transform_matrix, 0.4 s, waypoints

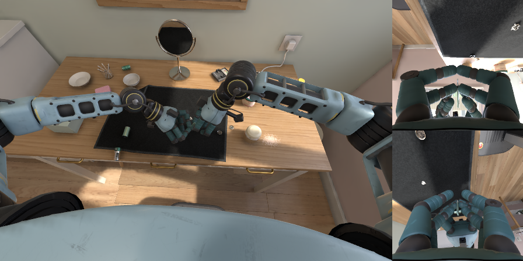R 401 24 155, -4 41 -91, -99 10 9, 13, tips 19 -15 131, 19 15 131, -19 15 131, -19 -15 131. L 402 61 109, 0 -71 -71, 100 0 0, 0, tips 19 5 109, 19 -8 108, -19 -8 108, -19 8 108. Base. Head 6 60. Camera 120 7 617, 49 5 -87, 10 -100 0
right matrix: -0.126 -0.991 -0.041 0.401 -0.908 0.098 0.408 0.024 -0.400 0.088 -0.912 0.155; gripper: 0.013; thumb: 0.019 -0.015 0.131; index: 0.019 0.015 0.131; middle: -0.019 0.015 0.131; ring: -0.019 -0.015 0.131
left matrix: 0.003 1.000 -0.004 0.402 0.707 -0.005 -0.707 0.061 -0.707 0.000 -0.707 0.109; gripper: 0.000; thumb: 0.019 0.005 0.109; index: 0.019 -0.008 0.108; middle: -0.019 -0.008 0.108; ring: -0.019 0.008 0.108
base: 0.000 0.000 0.000
head: 0.098 1.051

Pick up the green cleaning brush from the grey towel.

right matrix: -0.125 -0.991 -0.040 0.401 -0.908 0.098 0.408 0.024 -0.400 0.088 -0.912 0.155; gripper: 0.000; thumb: 0.019 -0.006 0.131; index: 0.019 0.005 0.131; middle: -0.019 0.005 0.131; ring: -0.019 -0.005 0.131
left thumb: 0.019 0.003 0.108; index: 0.019 -0.007 0.107; middle: -0.019 -0.007 0.108; ring: -0.019 0.007 0.108
